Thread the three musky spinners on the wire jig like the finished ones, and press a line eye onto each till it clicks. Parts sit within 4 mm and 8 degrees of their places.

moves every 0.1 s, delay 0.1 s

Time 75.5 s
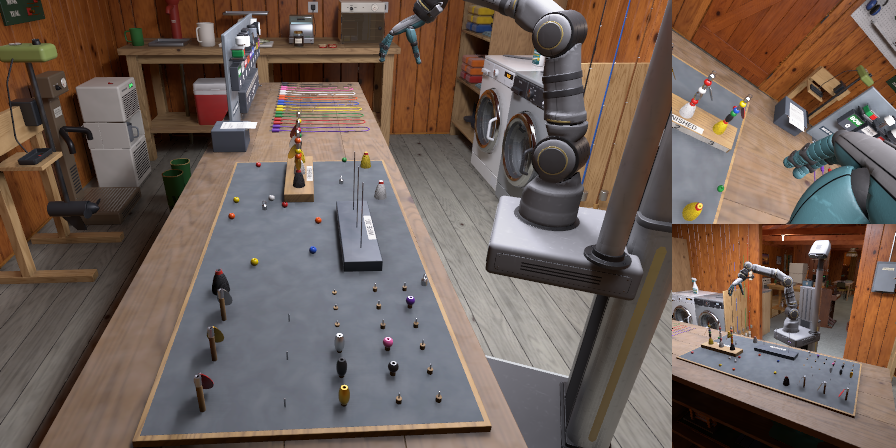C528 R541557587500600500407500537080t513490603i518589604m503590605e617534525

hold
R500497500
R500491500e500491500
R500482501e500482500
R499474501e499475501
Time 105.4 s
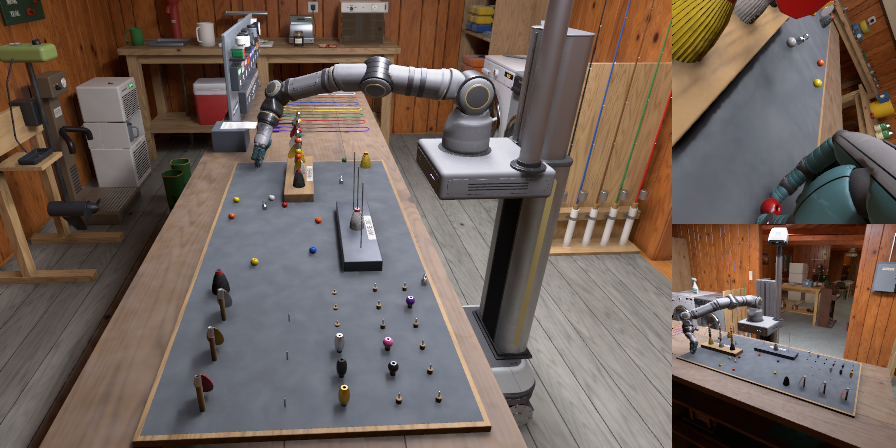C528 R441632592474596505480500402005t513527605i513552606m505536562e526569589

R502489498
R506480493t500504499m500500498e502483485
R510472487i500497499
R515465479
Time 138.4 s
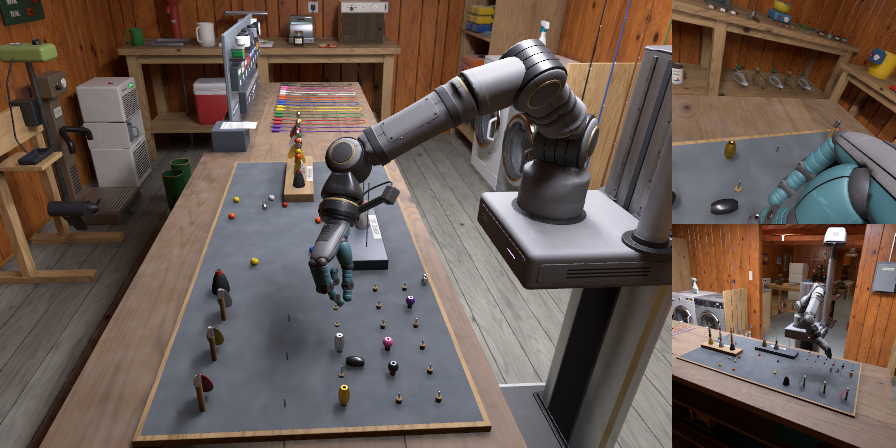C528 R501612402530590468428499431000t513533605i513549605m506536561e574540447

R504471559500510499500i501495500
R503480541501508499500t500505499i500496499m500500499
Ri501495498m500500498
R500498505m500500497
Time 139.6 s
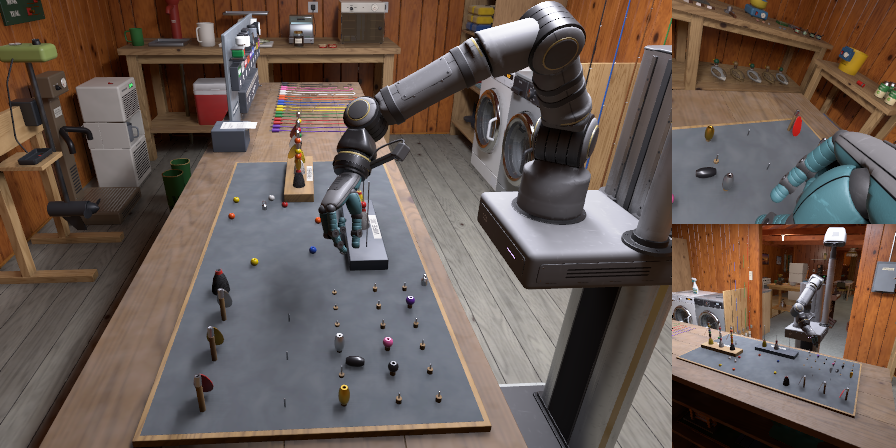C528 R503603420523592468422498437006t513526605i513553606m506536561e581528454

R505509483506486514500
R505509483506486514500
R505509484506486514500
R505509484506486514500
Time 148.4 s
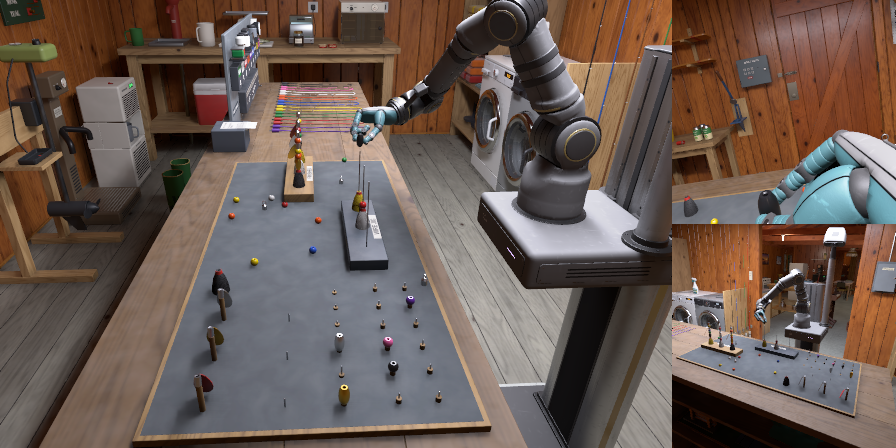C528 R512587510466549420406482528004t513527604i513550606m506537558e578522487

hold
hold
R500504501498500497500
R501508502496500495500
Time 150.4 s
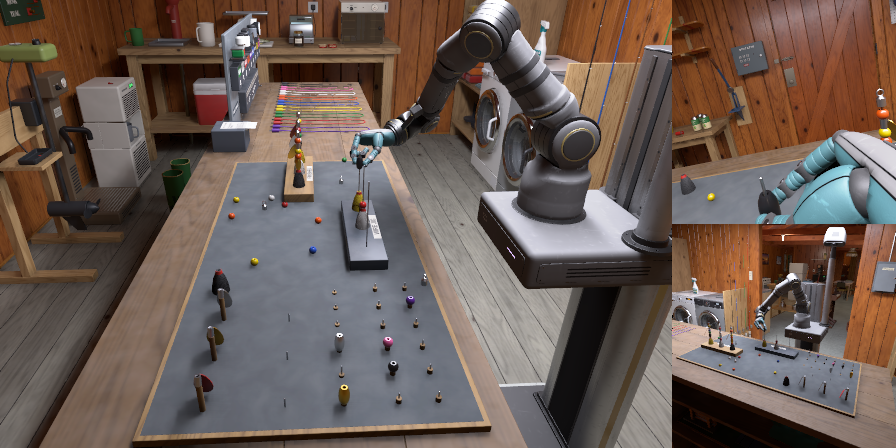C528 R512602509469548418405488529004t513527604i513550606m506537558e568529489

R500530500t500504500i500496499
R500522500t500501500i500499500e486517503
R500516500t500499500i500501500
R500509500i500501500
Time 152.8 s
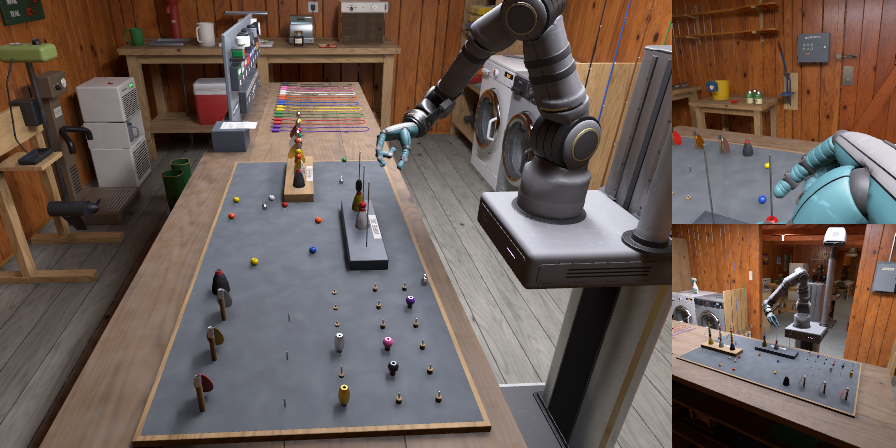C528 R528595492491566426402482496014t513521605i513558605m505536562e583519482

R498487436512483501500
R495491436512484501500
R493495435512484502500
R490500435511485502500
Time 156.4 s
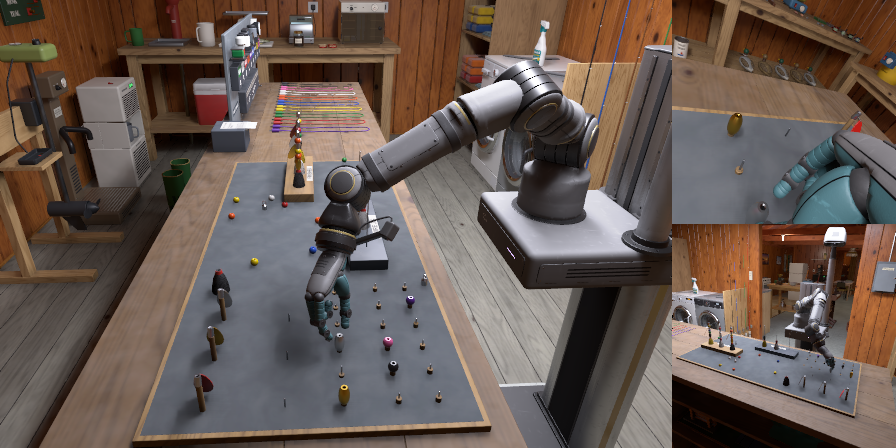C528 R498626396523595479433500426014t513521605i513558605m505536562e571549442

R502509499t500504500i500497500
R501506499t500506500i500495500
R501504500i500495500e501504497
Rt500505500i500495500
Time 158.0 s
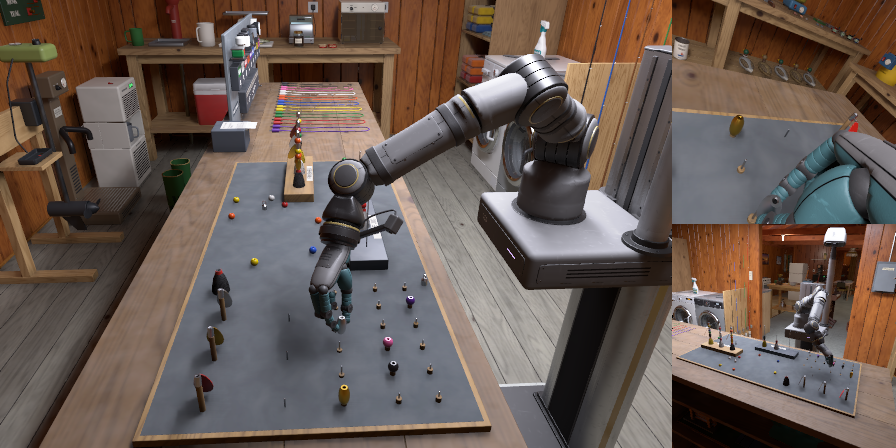C528 R499622398523595479433500426004t513527605i513552606m505537559e573546443

R505467544e513472515
R506465548500502500500
R506465551500503499500
R506465552500503499500
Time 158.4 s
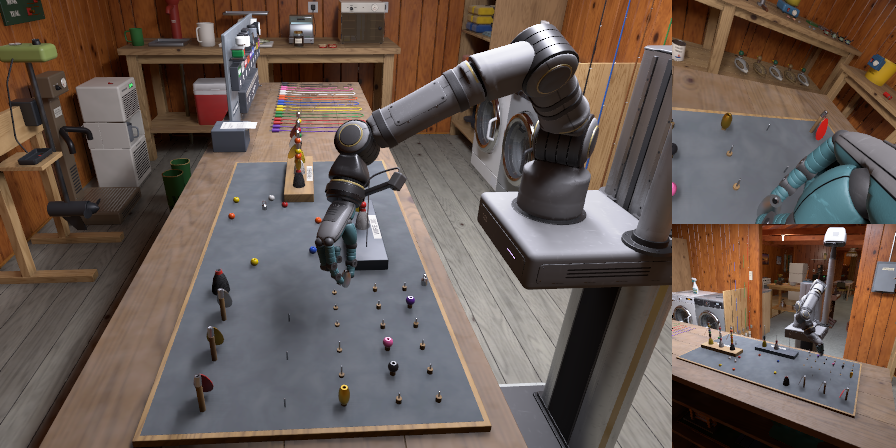C528 R501612412522595479432499427004t513527605i513552606m505537559e577536448

R506466553500503499500
R505467554501503500500e513479521
R505468555501504500500e512482520
R505470555500504500500
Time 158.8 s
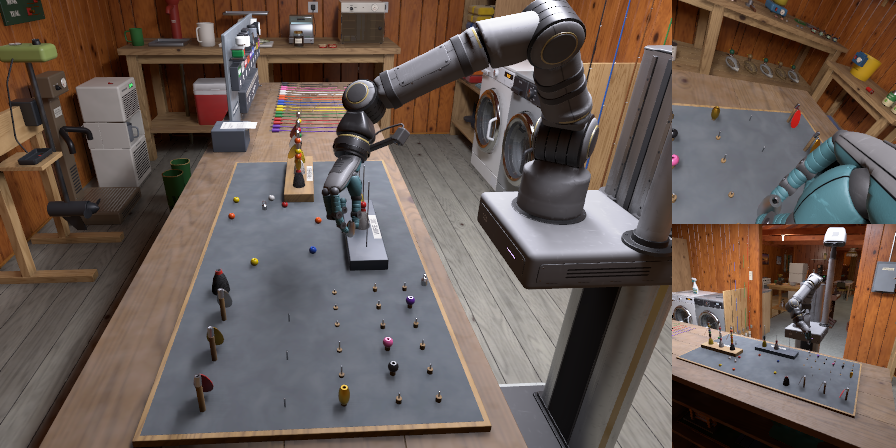C528 R504598433521595478428499430004t513527605i513552606m505537559e582527457

R505472556500504499500
R505475558500504499500
R506479559500504499500
R507484560500504500500e503494517
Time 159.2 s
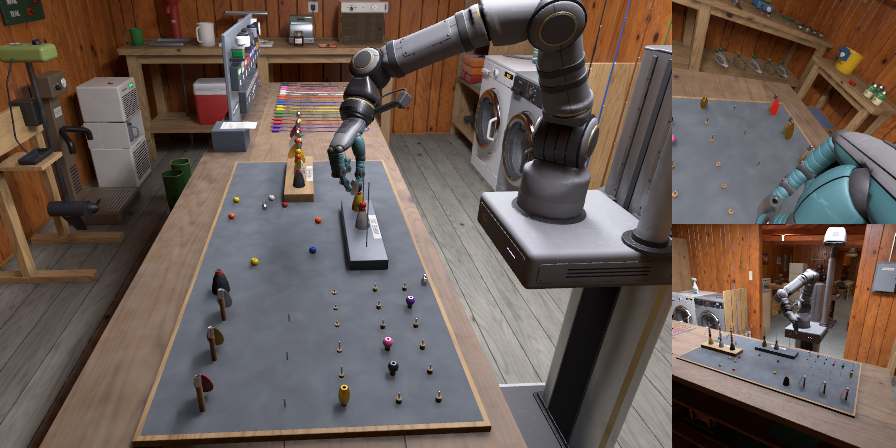C528 R506588453520595476425500434004t513527605i513552606m505537559e586521465

R509489560501503500500e500496515
R511494557501503500500e497498513
R511498552
R509502544
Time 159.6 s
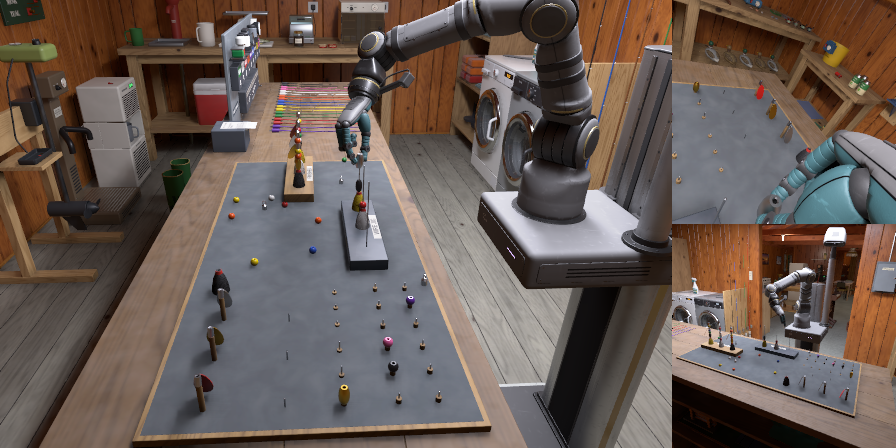C528 R509584475519595476422500437004t513527605i513552606m505537559e586519471

R507505535
R504507522500500499500
R502508511
R501506504
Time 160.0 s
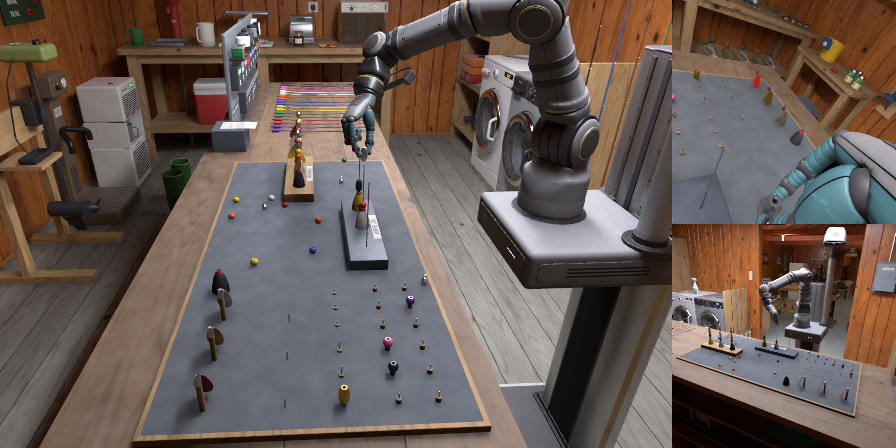C528 R512586486519595475422500438004t513527605i513552606m505537559e584520474

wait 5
R499500500
hold
hold
hold
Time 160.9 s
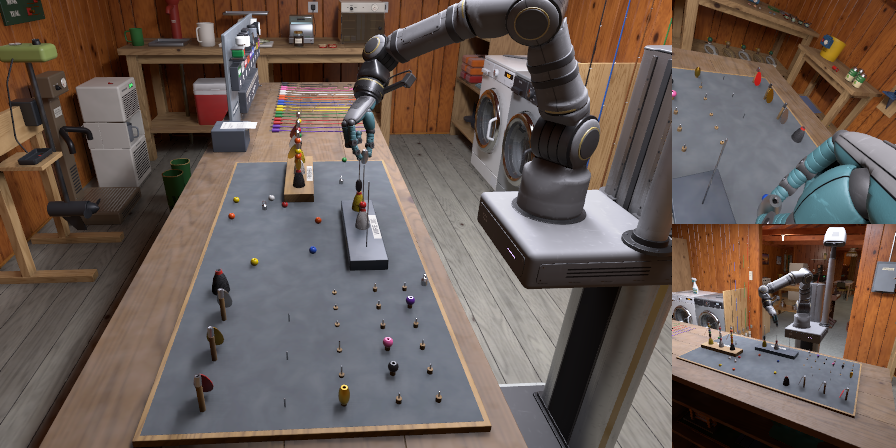C528 R512588487520595476422500438004t513527605i513552606m505537559e583520474

R499501500501500498500
R499502500502500496500
R499504500502500496500
R500505501
R500507501
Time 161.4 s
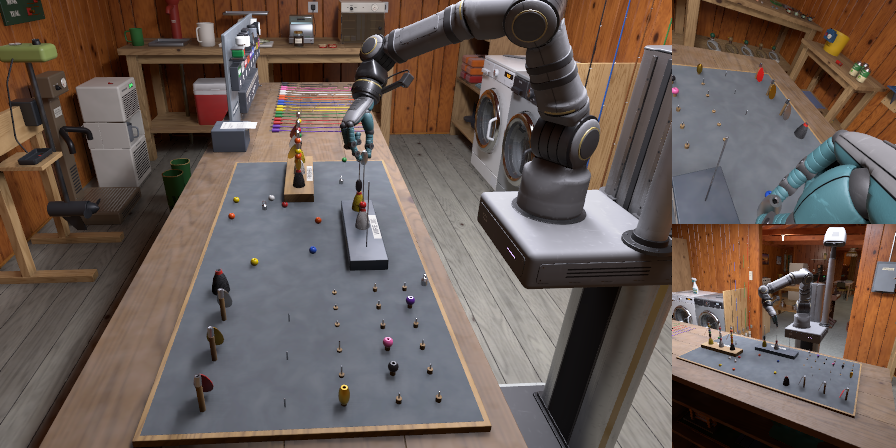C528 R512588486523595477422504438004t513527605i513552606m505537559e581521474

R500510501
R500516500
R500521500
R500527501e488509495
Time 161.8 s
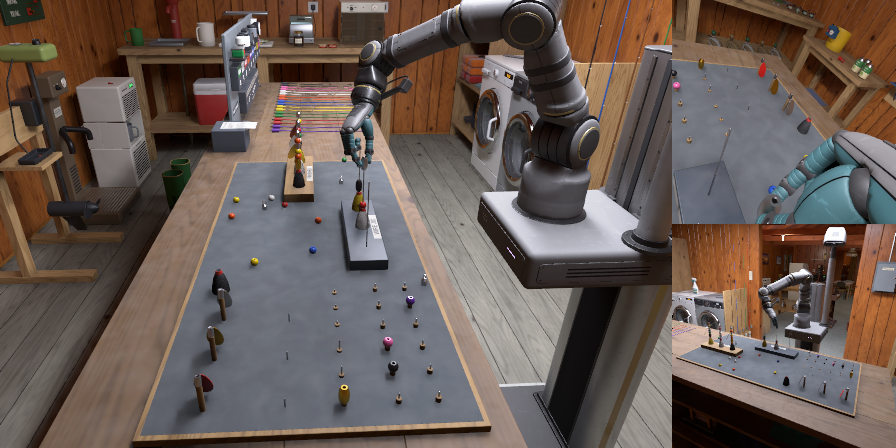C528 R512592487523595478422505438004t513527605i513552606m505537559e580522473

R500531501
R499531500
R499527500t501502499i501498499m500500499
R500521500t500501500i500499500
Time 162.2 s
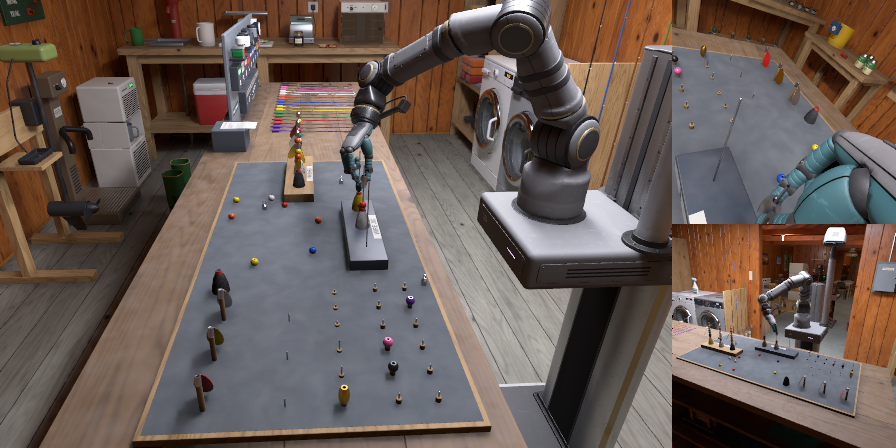C528 R512603487523595477422505438004t513527605i513551606m505537559e575525472

R500516501t500499500i500501500m500500501
R500510501t500499500i500502500m500500501
Rt500498500i500502500
Rt500497500i500503500
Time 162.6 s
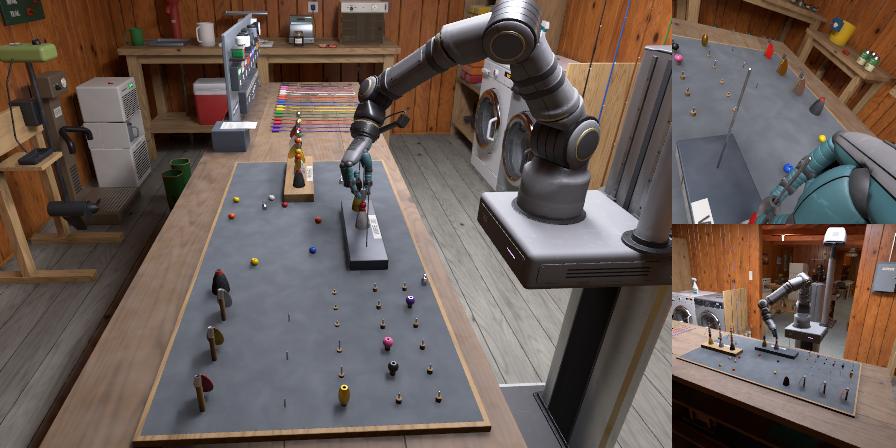C528 R512609487523595477422504438006t513526605i513552606m505537560e572527472

R500500500t500494500i499506500
Rt500496500i499505500m500500501
Ri500503500m500500502
hold
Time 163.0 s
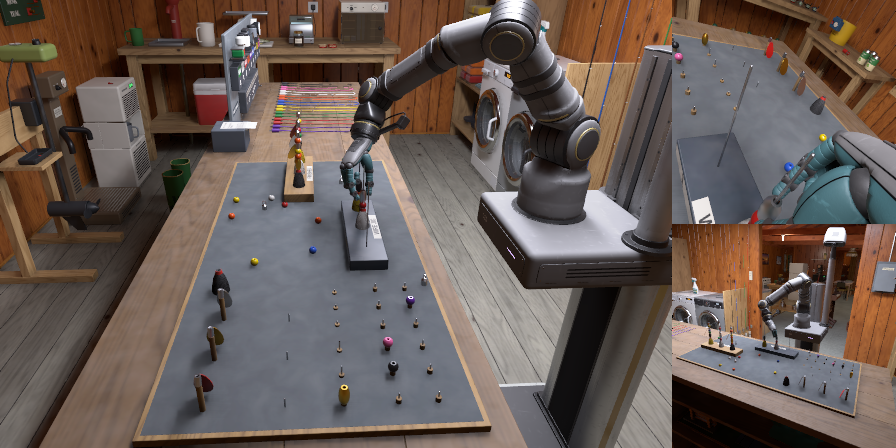C528 R512610487523595477422505438013t513522605i513557606m505537560e572528472

R499499501
R498494502m500500501
R496488504
R492484508
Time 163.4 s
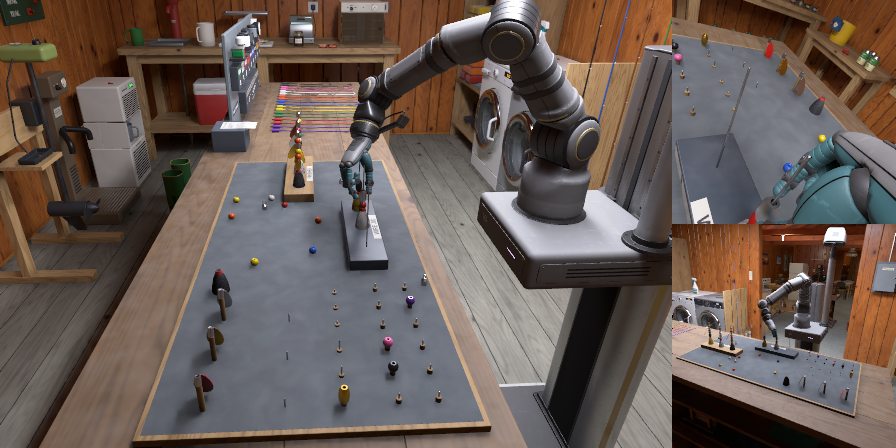C528 R512609487523595477422505438013t513521605i513558606m505537562e572527472

R488485511500501500500
R483490515501506500500
R480495518501511500500
R478499521502516500500e490508501
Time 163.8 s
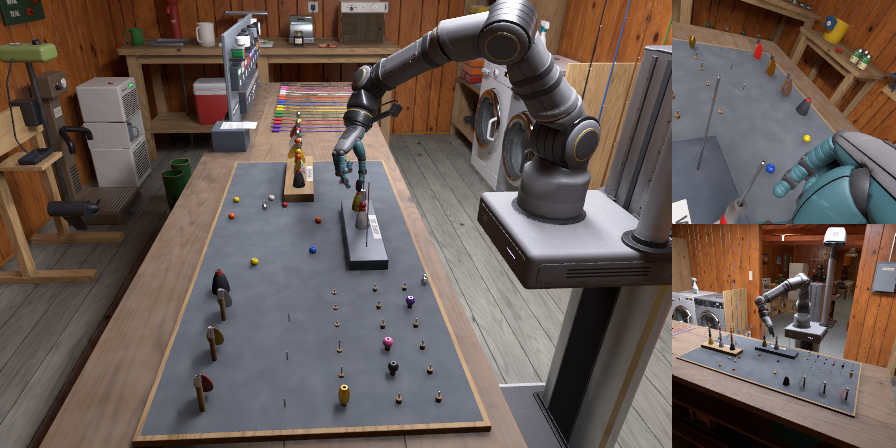C528 R507604491523595477419505441014t513521605i513558606m505537562e571528474

R478501521502519500500e491508499
R479503520502521500500e493507498
R480503519502521501500e495505498
R481503518502521501500
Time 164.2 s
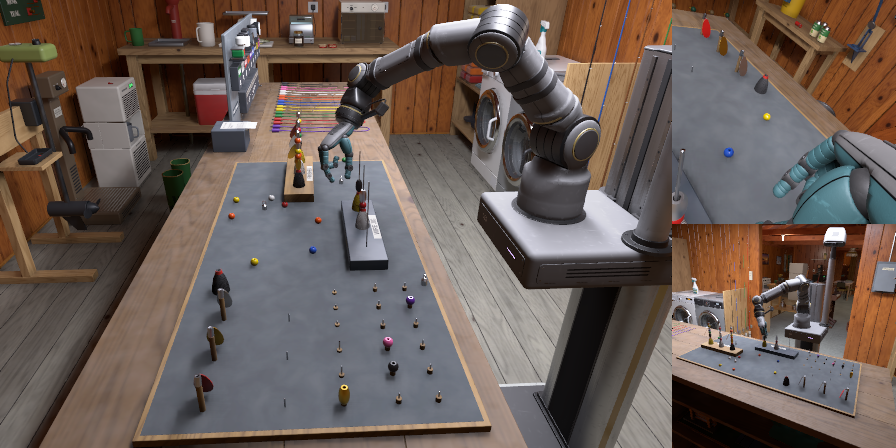C528 R499604498517595474408507462014t513521605i513558606m505537562e568531474

R482503517503521501500
R482504516503522501500
R482504516502522501500
R483505516502521500500
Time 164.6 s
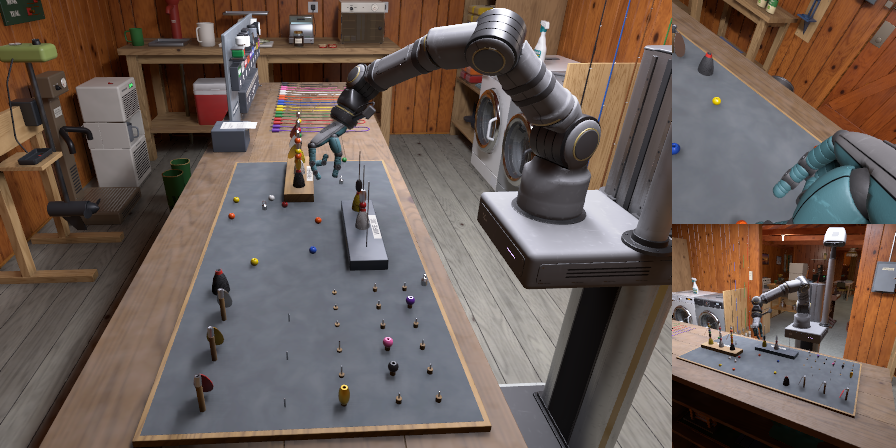C528 R492606504509596474401506488014t513521605i513558606m505537562e567532473

R483505515502521500500
R484505514503521501500e494510490
R484505514503521501500
R484506515503521501500
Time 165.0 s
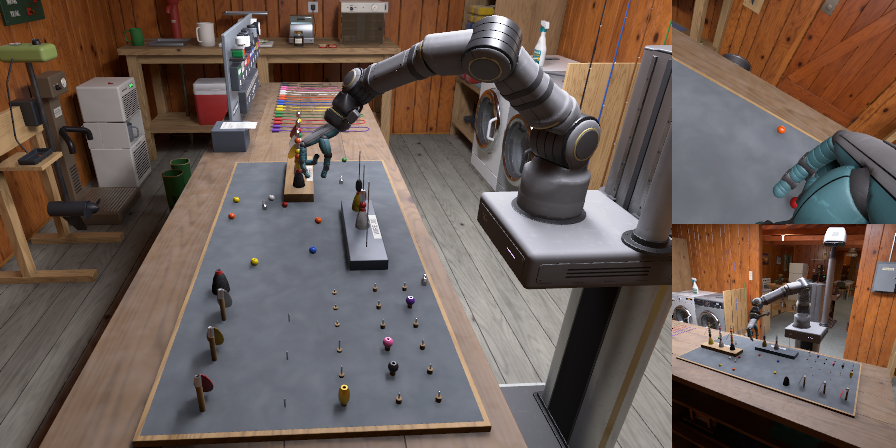C528 R486608510502597475401506515014t513521605i513558606m505537562e565535470

R483507514502521500500
R483507515502521500500
R483507515503521501500
R483508515503521501500
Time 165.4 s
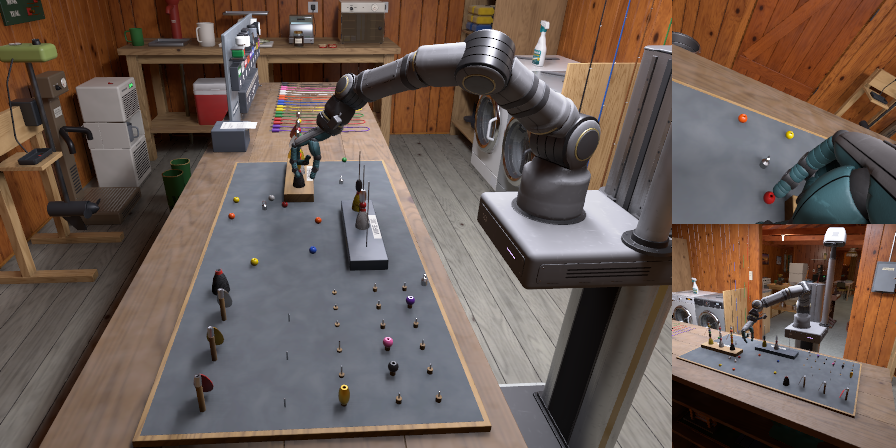C528 R479610515496597478409506541014t513521605i513558606m505537562e562540467

R483509515503521501500
R482509515502522501500
R482510515502522500500
R481510517502522500500
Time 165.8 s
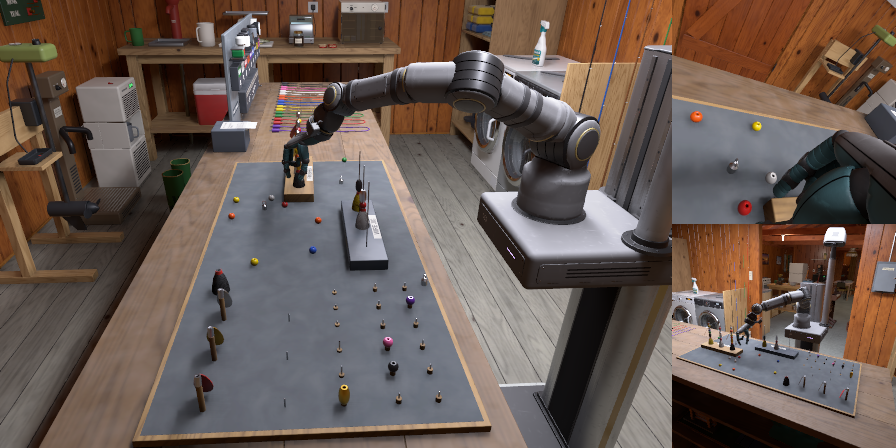C528 R473614521490598483423503564014t513521605i513558606m505537562e557548465

R481512517502521500500
R480513518502520501500
R481513517502518501500
R481514517502514501500
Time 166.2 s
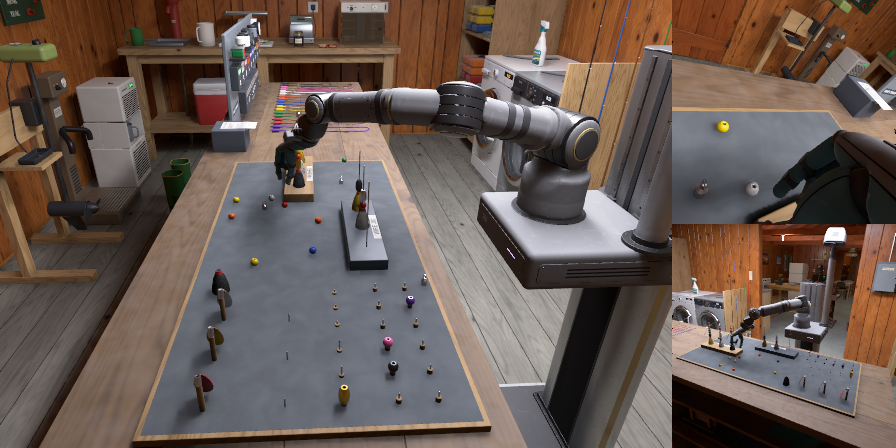C528 R467617527487598488440502580014t513521605i513558606m505537562e552560466

R482515516501510501500
R485514514
R489511510
R494506506
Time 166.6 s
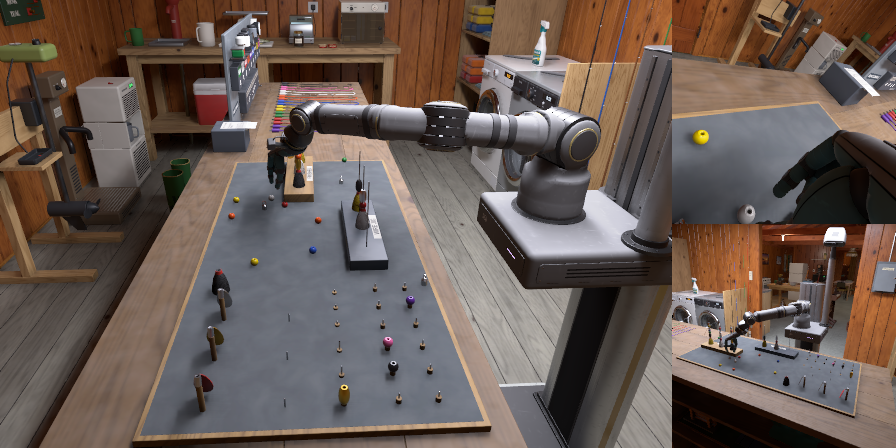C528 R459623533485598491452500588014t513521605i513558606m505537562e548570473

R498502502500500500500
hold
hold
hold
R499506500
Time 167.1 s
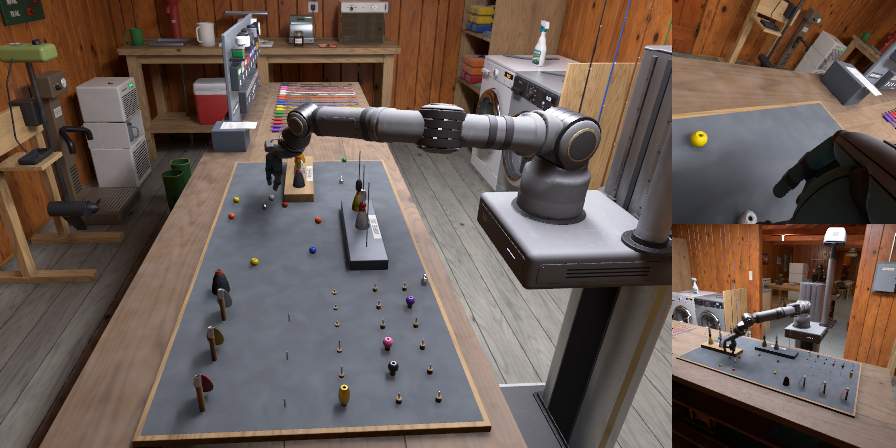C528 R458624534485598491452500588014t513521605i513558606m505537562e547571476

R498513500
R498517500
R499516499
R499513499
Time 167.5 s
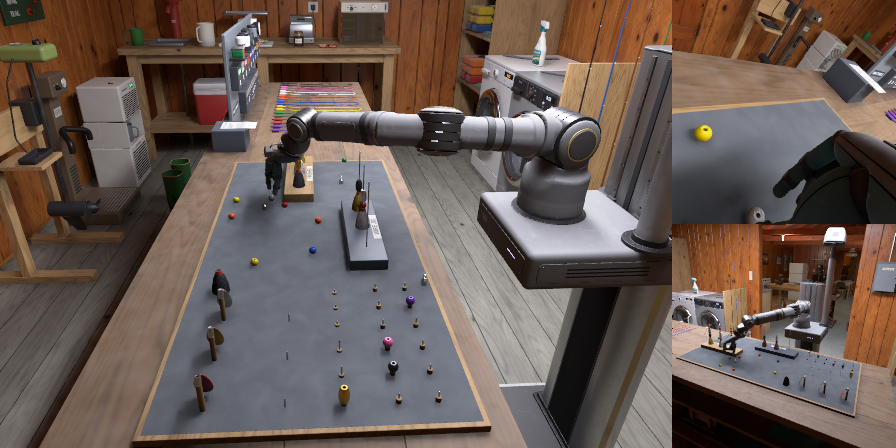C528 R458628534485598491452500588014t513521605i513558606m505537562e547573476

R499510499t500504500i500496500
R499506500t500506500i500494500e500507500
Rt500506500i500494500
R500502500t500506500i500494500
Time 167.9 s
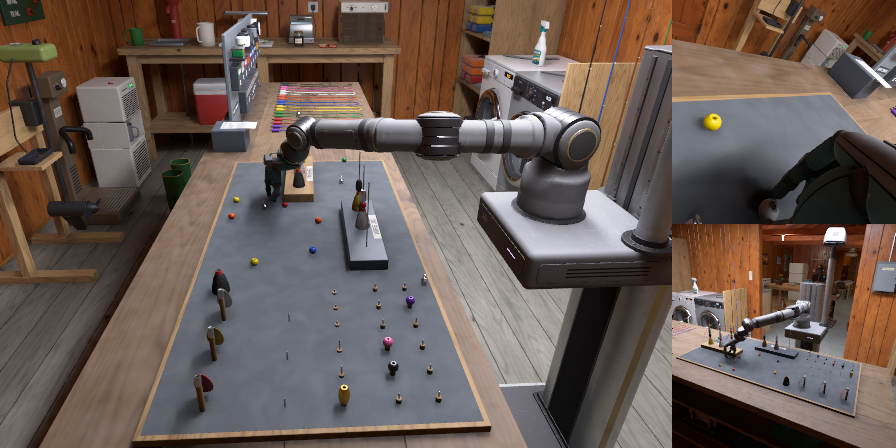C528 R457632533485598491453500588010t513523605i513555606m505537562e547576477

Rt500506500i500493500
R500500501t500502499i500497499
Rt500503498i500496498m500500499
Rm500500498
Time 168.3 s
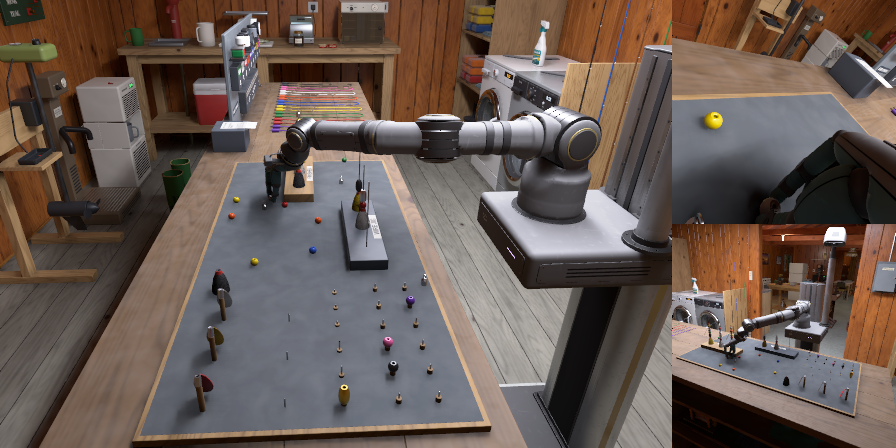C528 R457633533485598491452500588004t513527605i513551607m505537562e547576477

R500499500
R501495499m500500498
R503489498
R508482494500499500500
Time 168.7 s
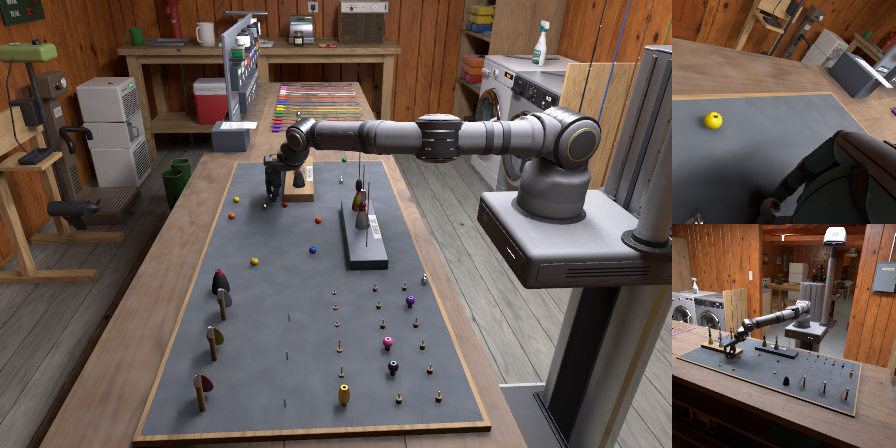C528 R457632533485598491452500588005t512526604i513551605m505537561e547576476

R513477489500496500500
R518475485500491500500
R520475483500486500500
R521476483500482500500e515463479
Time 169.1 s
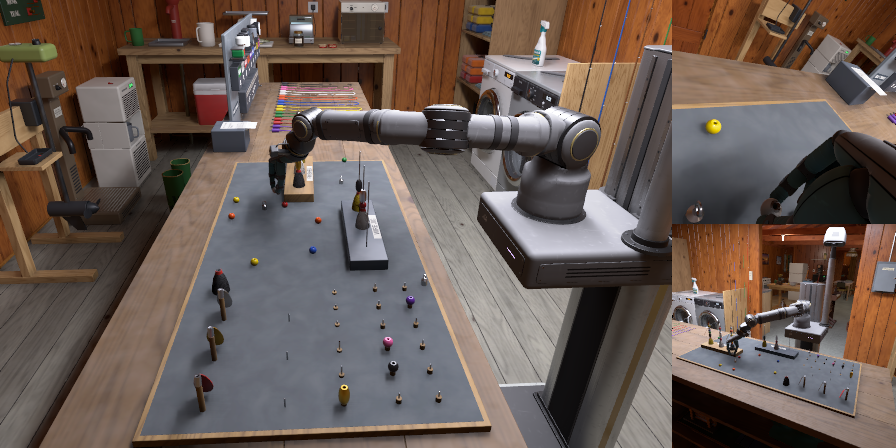C528 R461625530485598491448500586005t512526604i513551605m505537560e549569469

R521476483500480499500
R521477483500479499500
R520479484500478499500
R519481485500478500500
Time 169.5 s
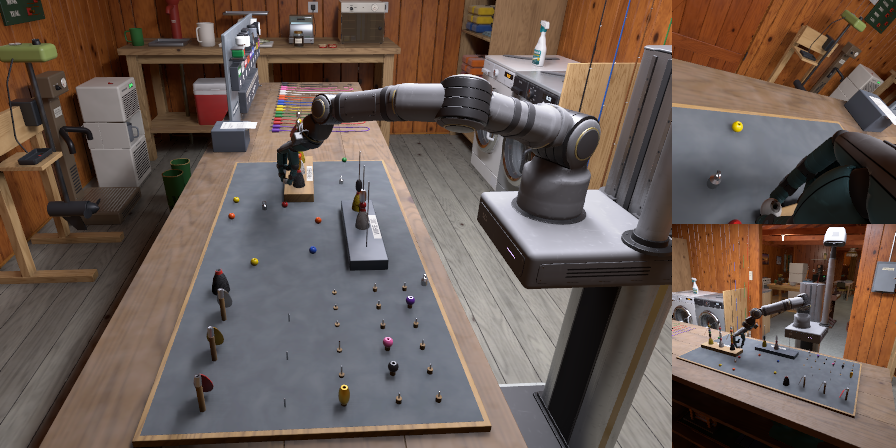C528 R469616523487598487430500571005t512526604i513551605m505537560e554555463

R517482486500478500500
R517483486500478500500
R516483487500478499500
R516484486500478499500e513480506
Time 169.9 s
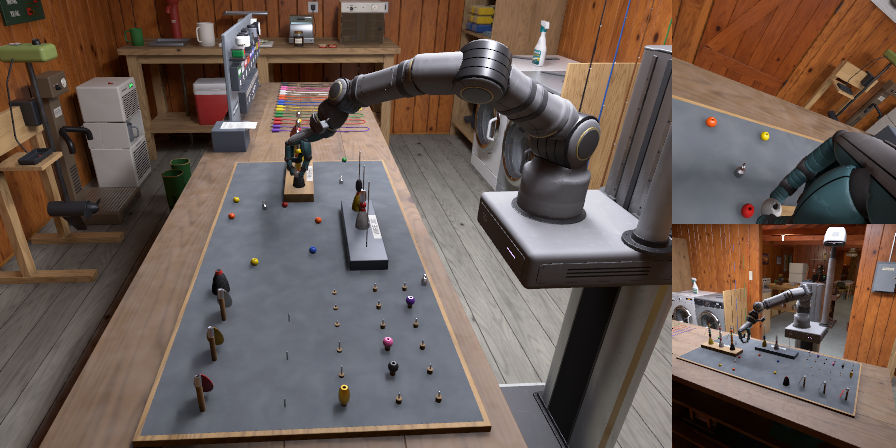C528 R476610517491598485413499549005t512526604i513551605m505537560e561542465

R516485487500479499500
R515486487500479500500
R515487488500478500500
R515487488500478500500
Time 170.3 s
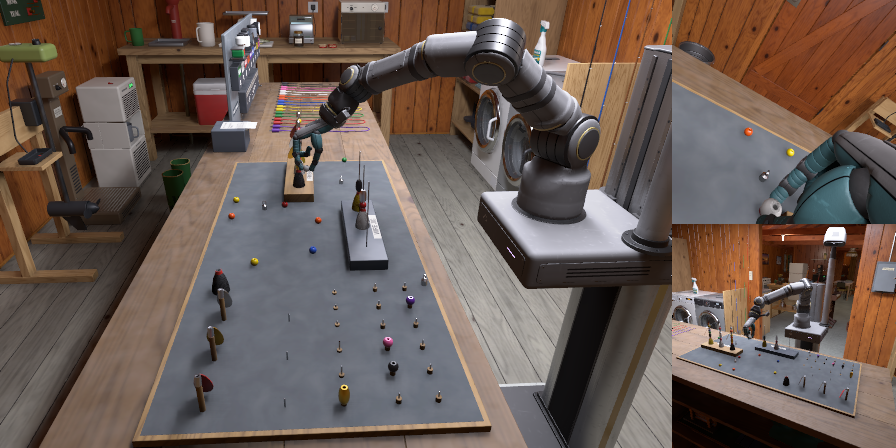C528 R482604512496598483403500524005t512526604i513551605m505537560e566535467

R515488488500478499500
R515488487500479499500
R515489487500479499500
R516489486499478500500e507494505
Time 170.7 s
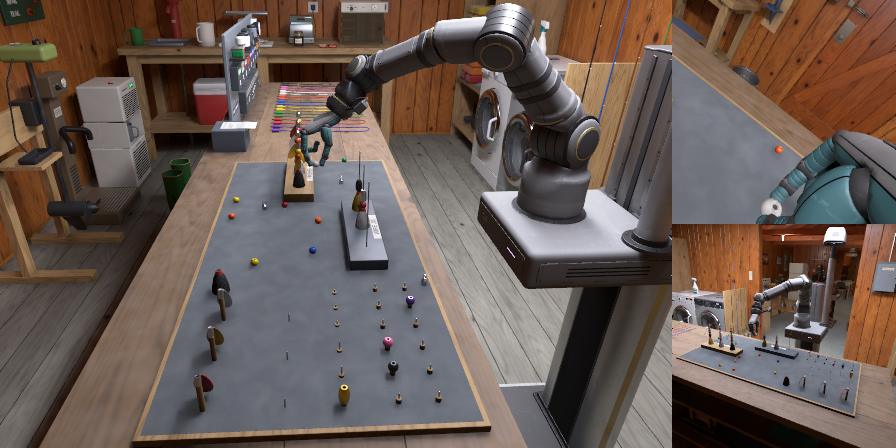C528 R487600507501599483400500496005t512526604i513551605m505537560e569530471

R516489486499478500500
R516489486500478500500
R517489486500479499500
R518490485500479499500
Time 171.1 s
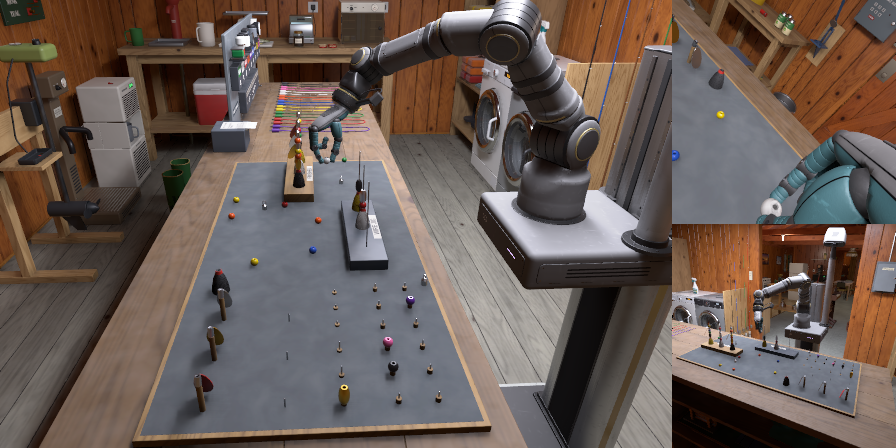C528 R493596502505599484405500469005t512526604i513551605m505537560e572527472

R518490485500479499500
R519489483500478500500
R520489483499478500500
R521490482499480499500
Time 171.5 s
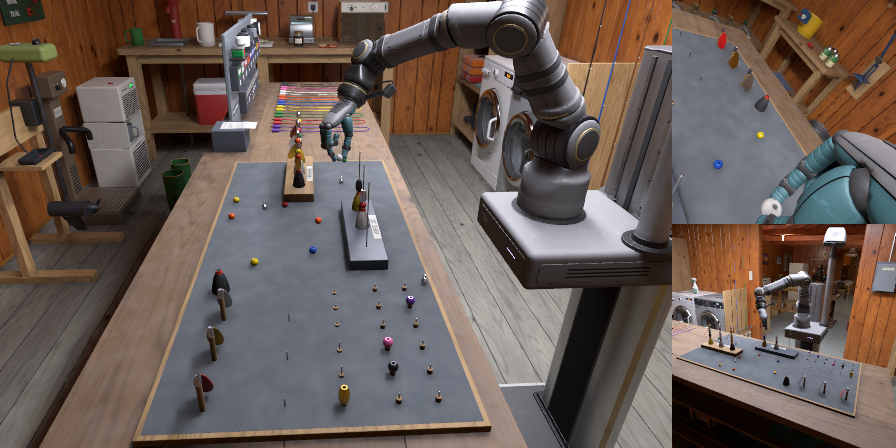C528 R500592496509599486417500445005t512526604i513551605m505537560e575525474

R520491482500482499500
R520493482500487500500e515491497
R520496483500493500500
R515501488
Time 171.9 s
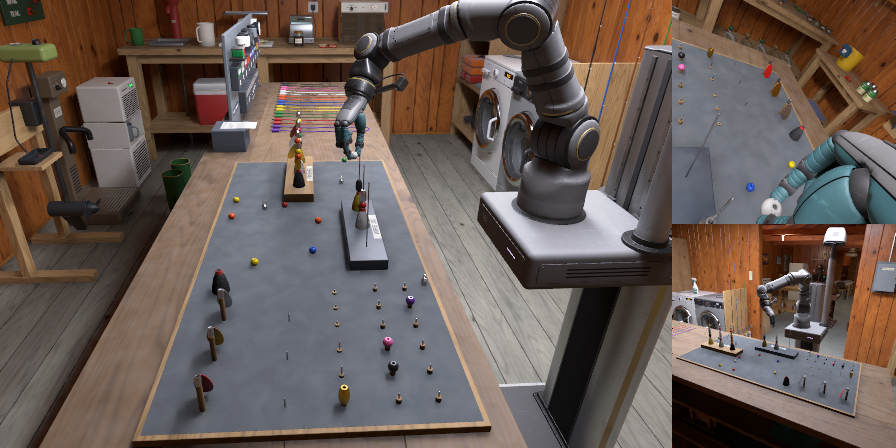C528 R508589490512599489432500427005t512526604i513551605m505537560e580522474

R509504493
R503504498
hold
hold
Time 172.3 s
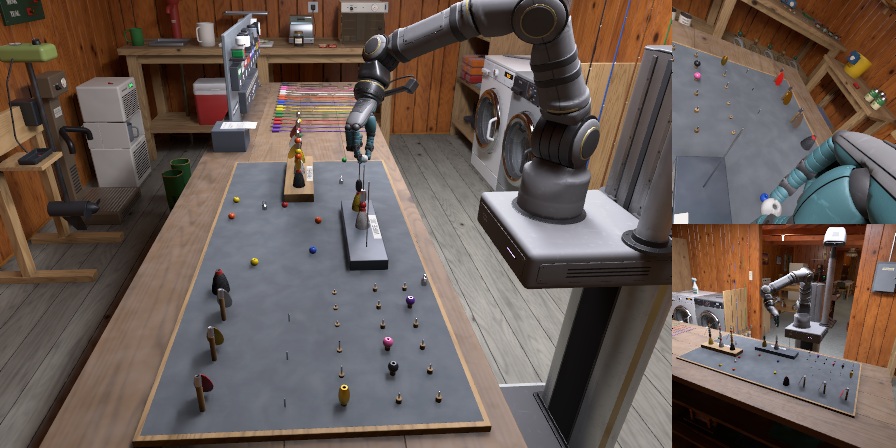C528 R512589486513599489433500426005t512526604i513551605m505537560e584519474

hold
R499502501
R499503501
R500505501
R500505501
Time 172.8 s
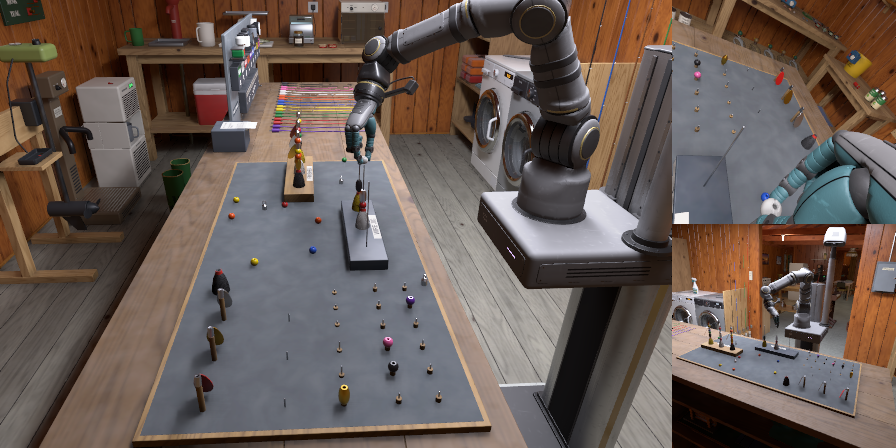C528 R512590486513599489433500426005t512526604i513551605m505537560e584520474

R500507501
R500510500
R500515500
R499520500t501504500m500500499
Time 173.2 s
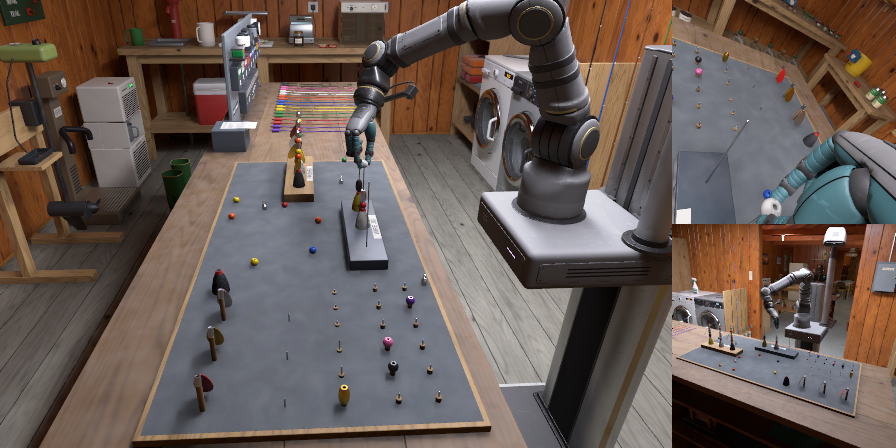C528 R512592486513599489433500426005t512526604i513551605m505537560e583520474

R499523501
R499523501t501503500i500498500
R500520501t500501499i500499500
R500515500t500499499i500501500m500500501
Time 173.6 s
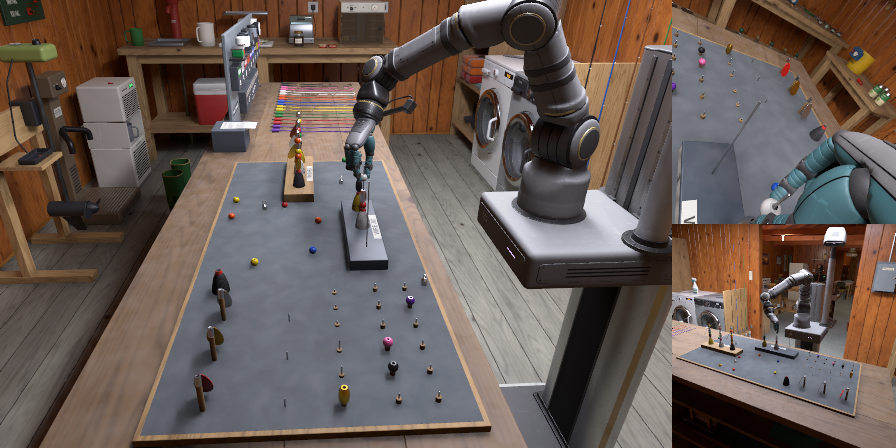C528 R512600486513599489433500426005t513526605i513551605m505537559e580522473

R500509500t500498499
R500505500t500498500i500502500
Rt500497500i500503500
Rt500496500i500504500
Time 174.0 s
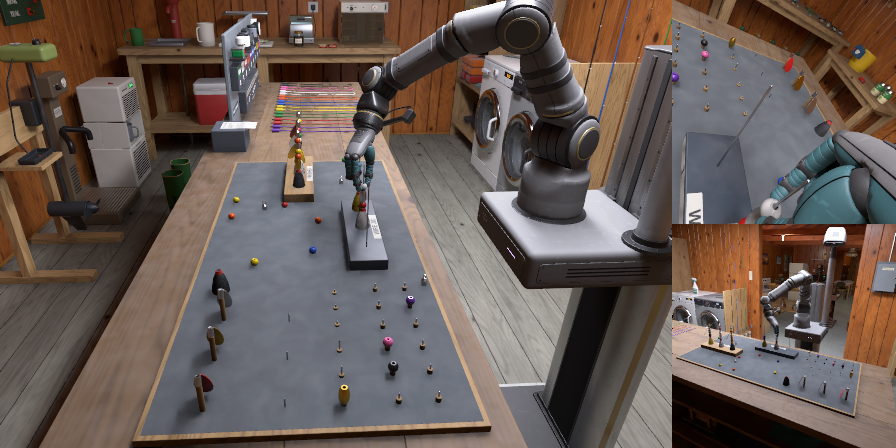C528 R512605486513599489433500426007t513525604i513552605m505537560e578523473

Rt500497500i500505500m500500501
hold
Rm500500501
R499498501m500500501
